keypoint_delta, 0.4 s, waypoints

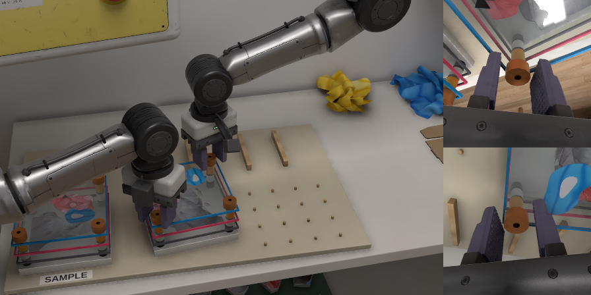R -25 725 941, 0 100 0, -82 0 -57, 34. L -114 725 779, 0 100 -1, 92 0 -40, 34. Base. Camera 1628, 0 60 80, 100 0 0

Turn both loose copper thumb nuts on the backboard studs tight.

R500500500483500488517500512 L501500500495499553504499449 B500500500
